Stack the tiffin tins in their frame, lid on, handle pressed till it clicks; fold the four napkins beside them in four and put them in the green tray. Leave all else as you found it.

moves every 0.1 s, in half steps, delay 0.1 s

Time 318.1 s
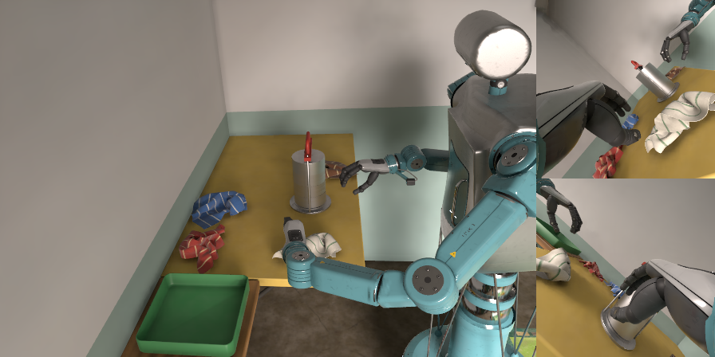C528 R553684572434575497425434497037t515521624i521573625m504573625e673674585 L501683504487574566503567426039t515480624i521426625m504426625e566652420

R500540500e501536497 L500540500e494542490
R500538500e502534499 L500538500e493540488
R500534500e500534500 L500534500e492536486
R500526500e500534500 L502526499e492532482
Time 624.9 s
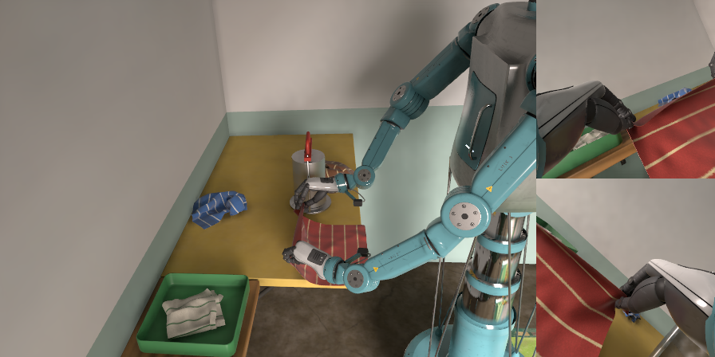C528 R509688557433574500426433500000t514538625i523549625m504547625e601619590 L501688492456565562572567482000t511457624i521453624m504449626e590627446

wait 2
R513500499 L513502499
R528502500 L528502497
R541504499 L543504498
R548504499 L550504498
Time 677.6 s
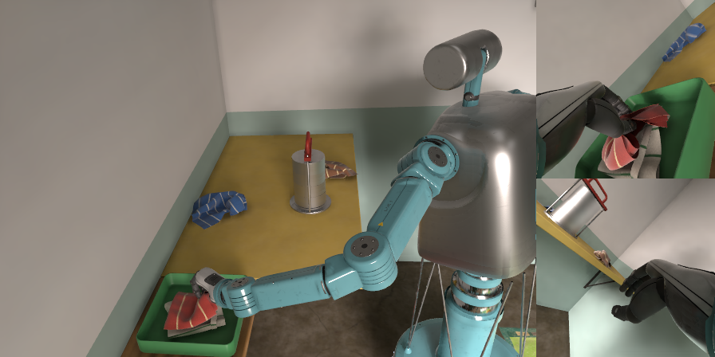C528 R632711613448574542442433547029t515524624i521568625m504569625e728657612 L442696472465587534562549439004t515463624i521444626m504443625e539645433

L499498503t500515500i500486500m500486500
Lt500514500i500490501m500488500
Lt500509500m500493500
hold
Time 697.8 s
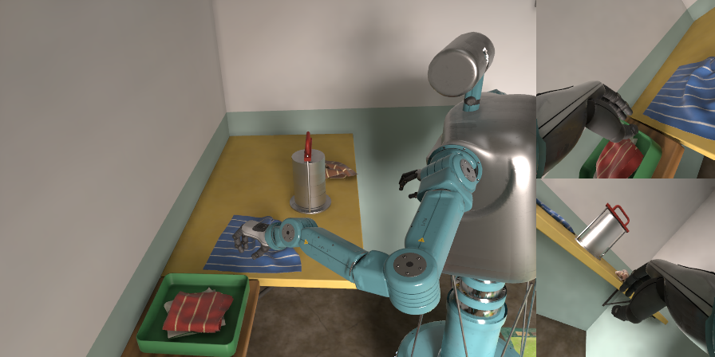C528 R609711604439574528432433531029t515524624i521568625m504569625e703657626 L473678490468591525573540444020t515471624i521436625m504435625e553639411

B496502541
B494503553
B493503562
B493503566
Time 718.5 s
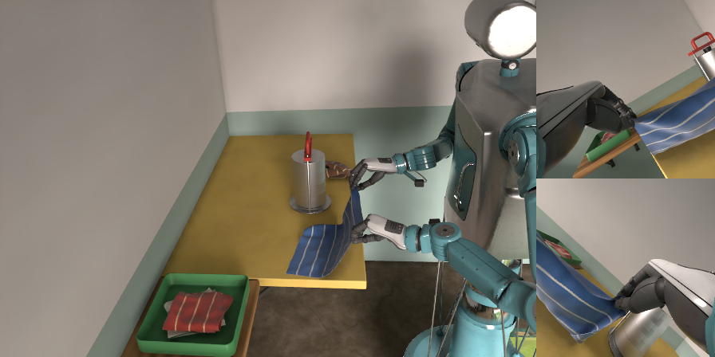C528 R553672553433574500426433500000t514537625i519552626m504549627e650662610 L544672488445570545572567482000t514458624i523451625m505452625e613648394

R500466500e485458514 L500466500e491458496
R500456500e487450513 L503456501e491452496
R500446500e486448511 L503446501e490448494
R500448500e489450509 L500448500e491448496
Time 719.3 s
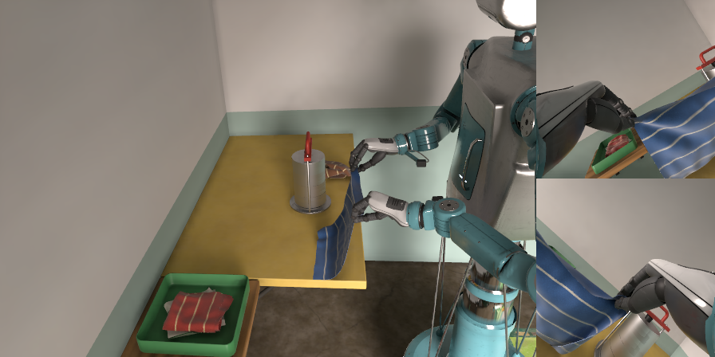C528 R553654553433574500426433500000t514537625i519552626m504549627e645643614 L544654489445570545572567483000t514458624i523451625m505452625e610630393

R500458500e496452505 L499458498e497454499
R500458500e498454504 L499458498e497454499
R500460500e498454504 L500462500e498456501
R500460500e496454505 L500460500e498456501
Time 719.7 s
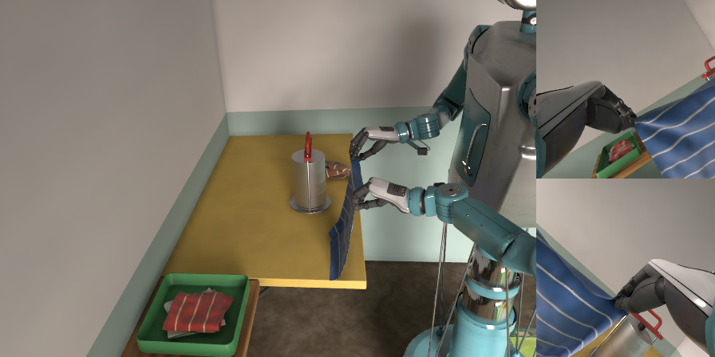C528 R553645553433574500426433500000t514537625i519552626m504549627e644633615 L544645488445570545572567482000t514458624i523451625m505452625e610620393

R500462500e496454505 L500460500e498456501
R500472500e499456503 L500470500e499460503
R498486501e499470503 L500486500e499474503
hold
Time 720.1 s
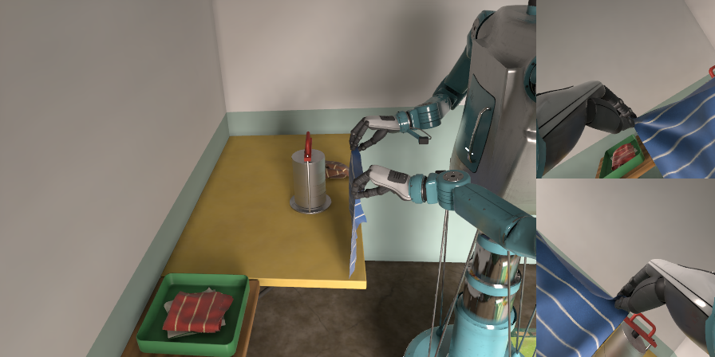C528 R553637553433574500426433500000t514537625i519552626m504549627e643623615 L544637488445570545572567482000t514458624i523451625m505452625e609611393

R500500500
hold
hold
hold
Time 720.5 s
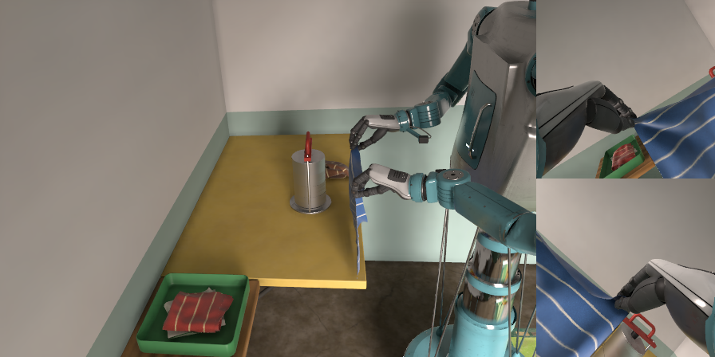C528 R553637553433574500426433500000t514537625i519552626m504549627e643622615 L544637488445570545572567482000t514458624i523451625m505452625e609610393

hold
hold
hold
hold
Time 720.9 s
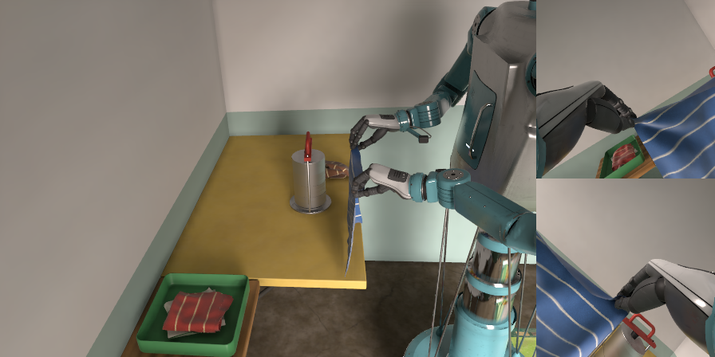C528 R553637553433574500426433500000t514537625i519552626m504549627e643622615 L544637488445570545572567482000t514458624i523451625m505452625e609610393

hold
hold
hold
hold
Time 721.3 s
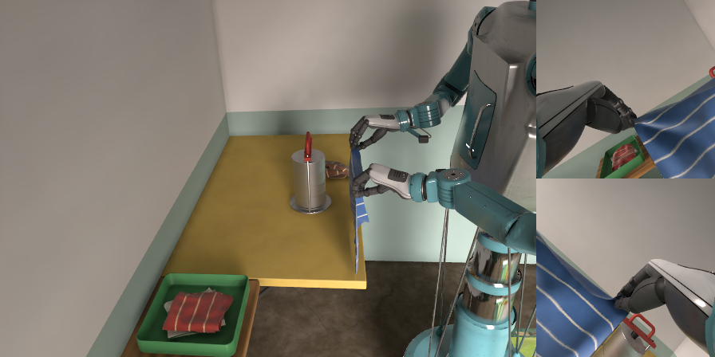C528 R553637553433574500426433500000t514537625i519552626m504549627e643622615 L544637488445570545572567482000t514458624i523451625m505452625e609610393

hold
hold
hold
hold
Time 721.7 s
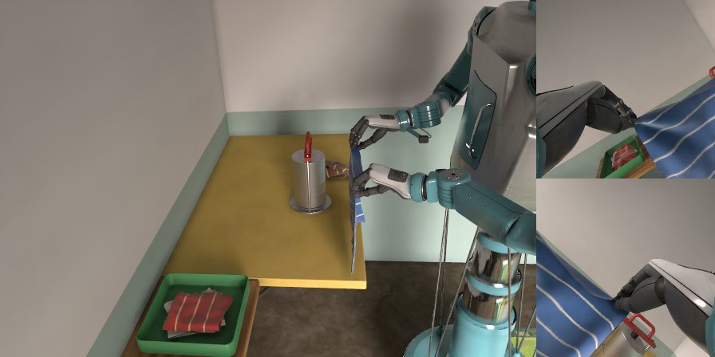C528 R553637553433574500426433500000t514537625i519552626m504549627e643622615 L544637488445570545572567482000t514458624i523451625m505452625e609610393

hold
R510500501496496500500 L509500499
R522500501490494499500 L521500497
R533500501487492498500 L532500495
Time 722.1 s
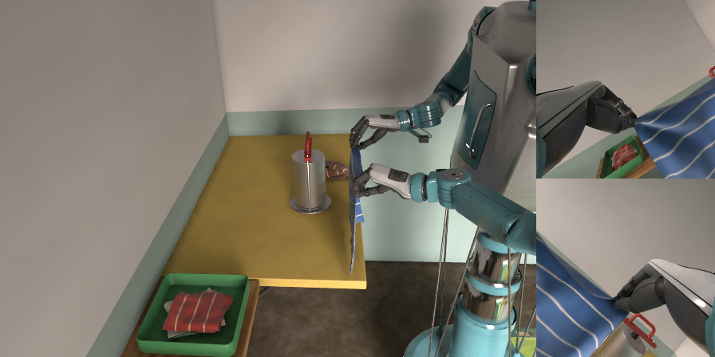C528 R553637553433574498426433500000t514537625i519552626m504549627e644621616 L544637488445570545572567482000t514458624i523451625m505452625e610609393

R539500500486490499500 L538500494
R539500500488492500500 L541502494
R538502498491494501500 L538504494
R533510497 L532510495
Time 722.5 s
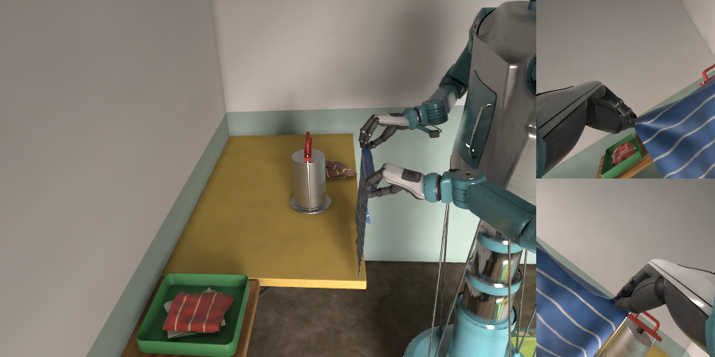C528 R561637553434574487425433502000t514537625i519552626m504549627e650617621 L552637487445570545572567482000t514458624i523451625m505452625e614608391

R524520497 L524520497
R513528499 L513528499
R504534500 L504534500
R498536501 L500536500
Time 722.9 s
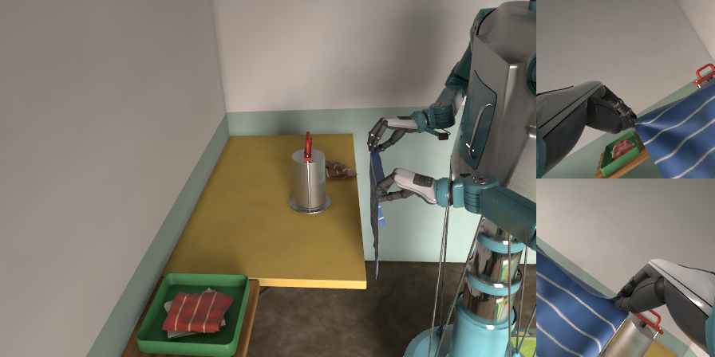C528 R567641552434573485426433502000t514537625i519552626m504549627e655616622 L557641486445570545572567482000t514458624i523451625m505452625e617609390

R494536501 L494536501
R479530503 L479530503
R464524505 L463524504
R455518506 L454518504
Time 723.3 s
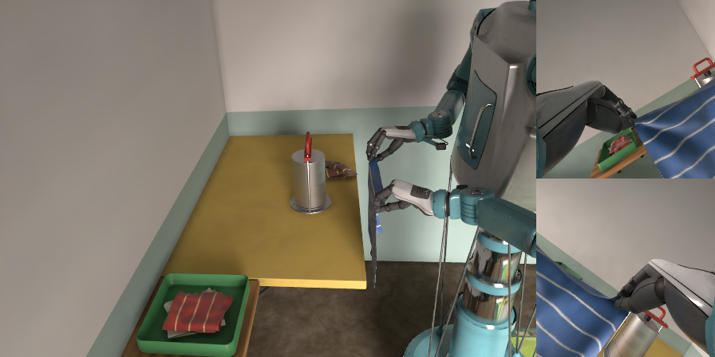C528 R565648553434573485426433502000t514537625i519552626m504549627e655618620 L556648487445570545572567483000t514458624i523451625m505452625e618612392

R452514505 L452514505501500497500
R452510505 L452512505
R453512507 L453512507
R453518507 L453516507
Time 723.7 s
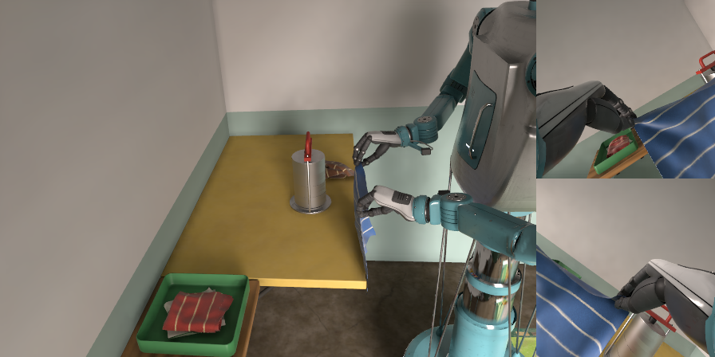C528 R555651554434573485426433502000t514537625i519552626m504549627e649620618 L545652488446571546572567483000t514458624i523451625m505452625e613614396

R455520506 L455520506
R457524507 L456524505
R459526506 L459526506
R459528506 L461530505
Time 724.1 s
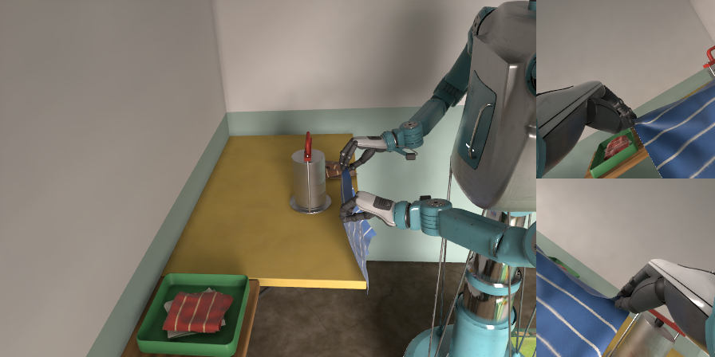C528 R545656555434573485426433502000t514537625i519552626m504549627e643622615 L535656489446571546572567483000t514458624i523451625m505452625e609617400

R461530505 L461532505
R465534504 L463534504
R466536506 L467534503
R470540504 L470538504
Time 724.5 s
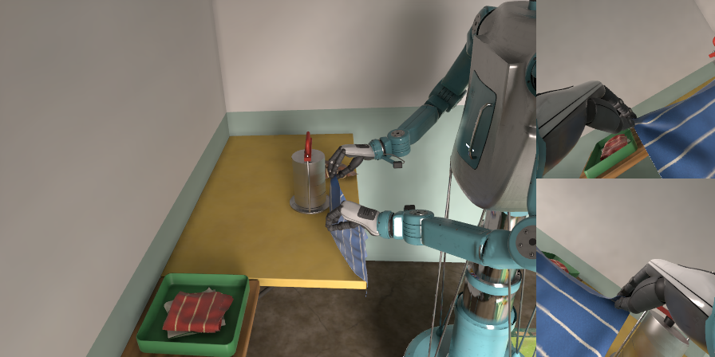C528 R536663556434573485426433502000t514537625i519552626m504549627e639625611 L527663491446571546572567483000t514458624i523451625m505452625e606621406

R472540503 L473540505
R477532504 L479532503
R485522502 L484522500
R494512501 L493514500
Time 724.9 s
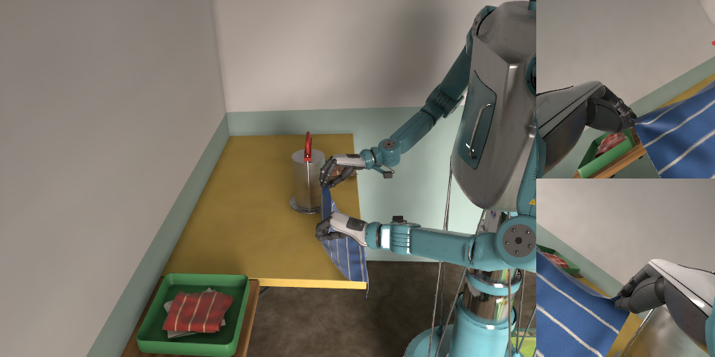C528 R530671557434573485426433502000t514537625i519552626m504549627e635627606 L521670491446571546572567483000t514458624i523451625m505452625e604624412

R498504501
hold
hold
hold
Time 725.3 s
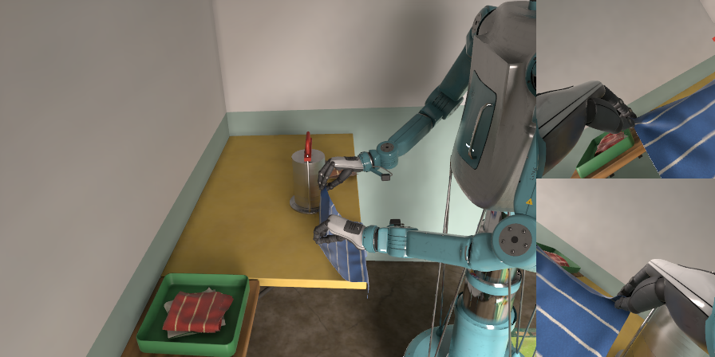C528 R529672557434573485426433502000t514537625i519552626m504549627e634628604 L520672491446571546572567483000t514458624i523451625m505452625e604624413

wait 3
R494508497502502499500 L493508500
R484518496504504500500 L485518497
R475526494504504500500 L475524496
R471530494505504501500 L468528493
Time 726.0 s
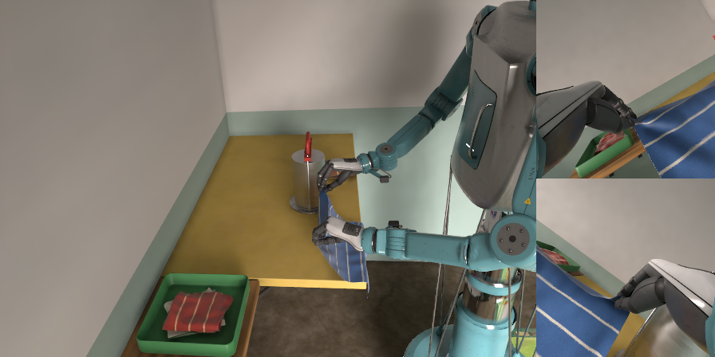C528 R528674557434574487425433502000t514537625i519552626m504549627e633629602 L519674491446571546572567483000t514458624i523451625m505452625e603625415

R468530493507506500500 L466530494
R466528494506506499500 L467528496
R468526498504504500500 L468526498
R471522498503502501500 L468524498
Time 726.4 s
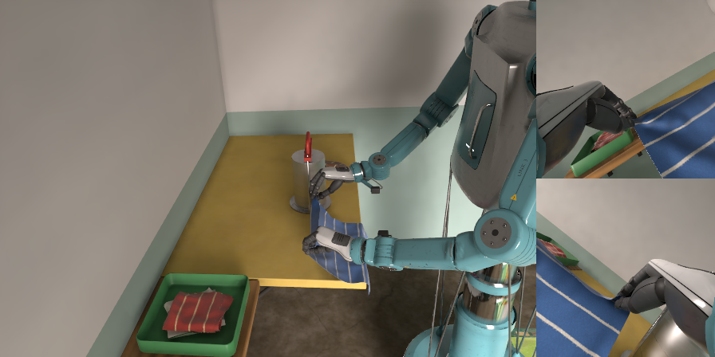C528 R521680556433574492426433502000t514537625i519552626m504549627e627630595 L512680490446570546572567483000t514458624i523451625m505452625e597625420

R473520497502502499500 L471520498
R473516497503502498500 L474516499
R472516500504502500500 L474516499
R473514502503502501500 L472516500
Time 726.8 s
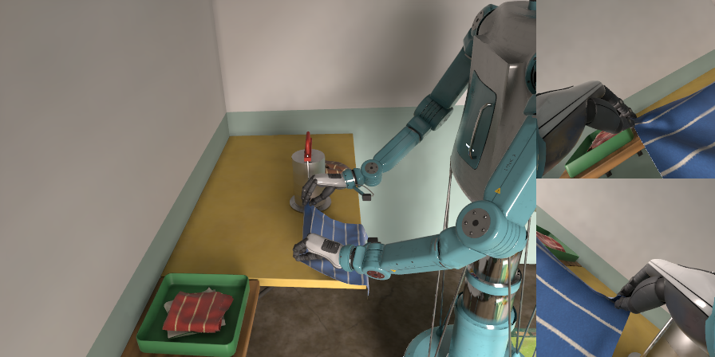C528 R515685556433574495425433502000t514537625i519552626m504549627e620630589 L506685490446571546572567483000t514458624i523451625m505452625e592624426

R478512502 L477512500
R484508500 L484508500
R493502500500502500500 L491504501
hold
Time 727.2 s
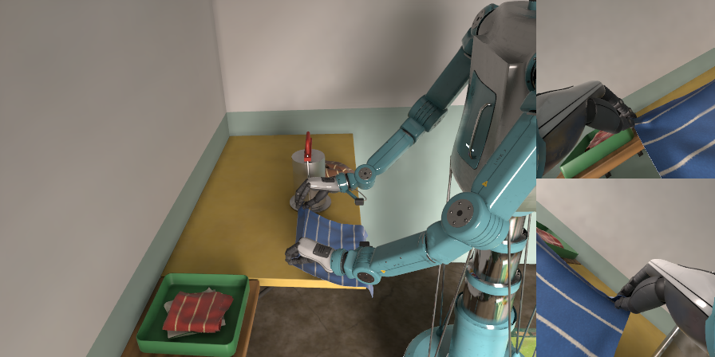C528 R510687556433574496426433502000t514537625i519552626m504549626e614629584 L501687490446571546572567483000t514458624i523451625m505452625e587623432

R500502500
hold
hold
hold
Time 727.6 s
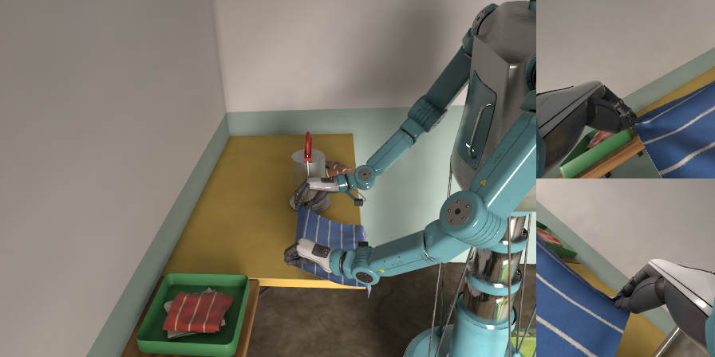C528 R510687556433574497426433502000t514537625i519552626m504549626e614629584 L500687490446571546572567483000t514458624i523451625m505452625e587623433

hold
hold
hold
hold
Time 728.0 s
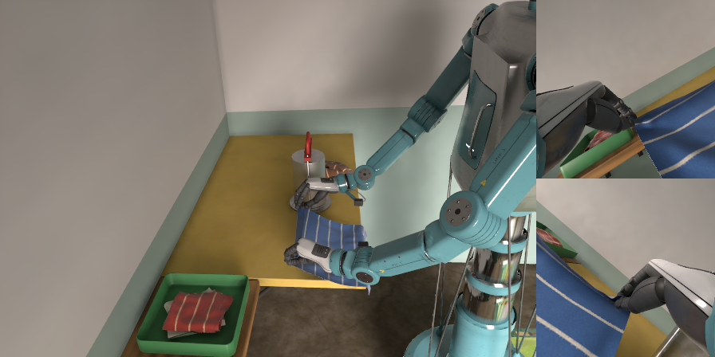C528 R510687556433574497426433502000t514537625i519552626m504549626e614629584 L500687490446571546572567483000t514458624i523451625m505452625e587623433

hold
hold
R497500502499498498500 L497500499
R492500502497496499500 L494500501
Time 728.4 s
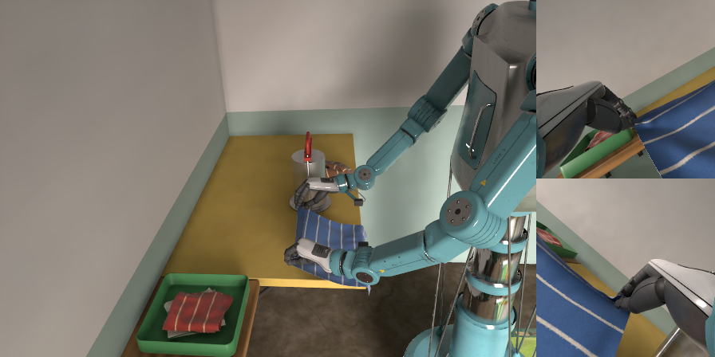C528 R510687556433574497426433502000t514537625i519552626m504549626e614629584 L500687490446571546572567483000t514458624i523451625m505452625e587623433

R488500503494494501500 L488500503
R488500503491494501500 L486500504
R486500504493494500500 L486500504
R487500505493492500500 L488500503
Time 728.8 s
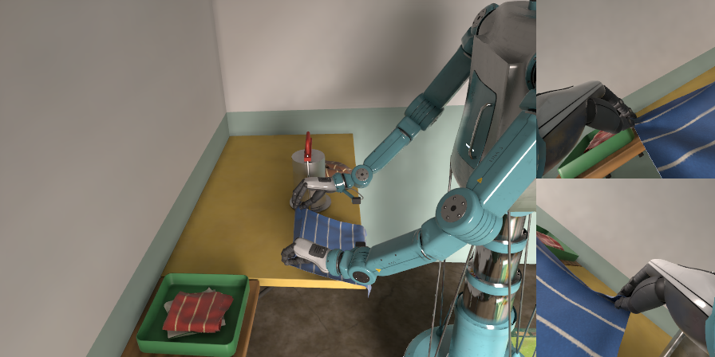C528 R508687556433574491426433502000t514537625i519552626m504549626e611627584 L498687491446571546572567482000t514458624i523451625m505452625e585623435

R489500504493494500500 L489500502
R491500505496496500500 L492500502
L496500500
hold
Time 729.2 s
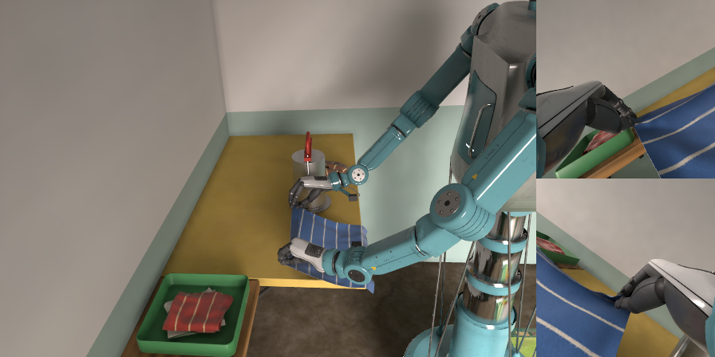C528 R505687557434573485426433502000t514537625i519552626m504549626e607625584 L496687491446571546572567483000t514458624i523451625m505452625e584622438

hold
hold
hold
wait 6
R512500497 L511500498
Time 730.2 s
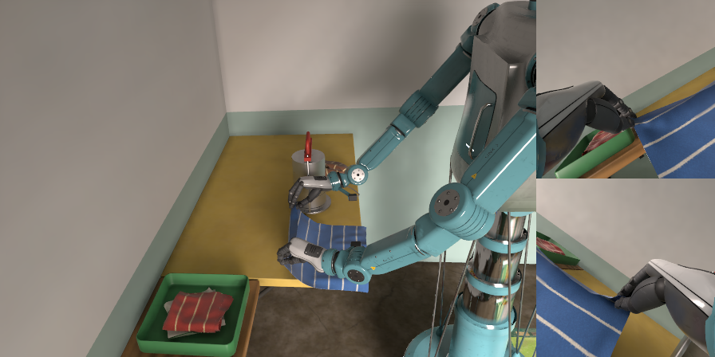C528 R505687557434573485426433502000t514537625i519552626m504549626e607624584 L496687491446571546572567483000t514458624i523451625m505452625e584622438

R526498496 L524498497
R537498496 L536496495
R544496495 L544496495
R548498495 L546498496e529508459
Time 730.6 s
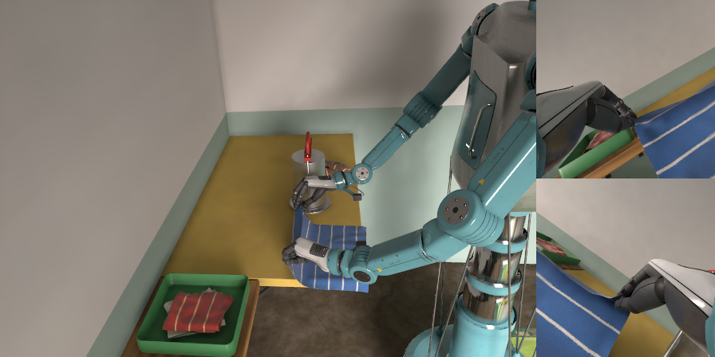C528 R510687556434573485426433502000t514537625i519552626m504549626e612627588 L500687490446571545573567483000t514458624i523451625m505452625e587623433

R548498495 L545498497
R546502496e537506523 L544502495
R546506496 L545506494
R545512494 L544510495
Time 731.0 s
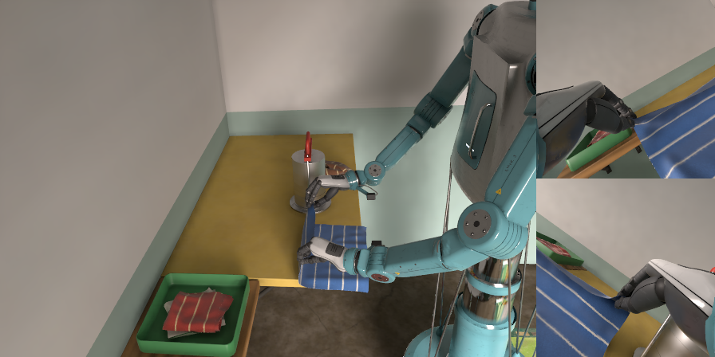C528 R520687555434573485426433502000t514537625i519552626m504549627e622629593 L510687489446571545573567483000t514458624i523451625m505452625e594625425

R545514494 L542514496
R545516494 L542516496
R544518495 L541518494
R541518494 L539518495
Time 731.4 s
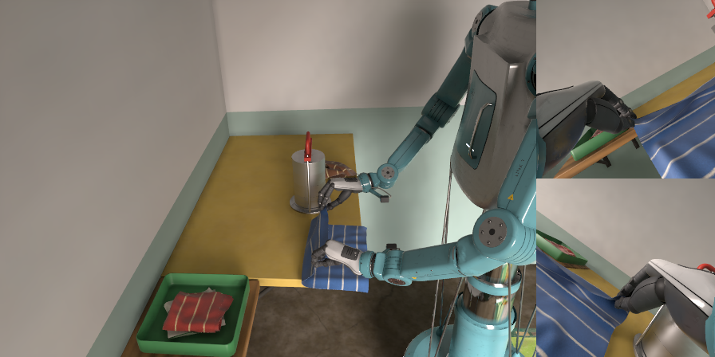C528 R530689554434573485426433502000t514537625i519552626m504549627e629631595 L519690488446571545573567483000t514458624i523451625m505452625e600627422

R538518494 L535518496
R536518495 L533518497
R533520497 L533520497
R531522498 L530522496
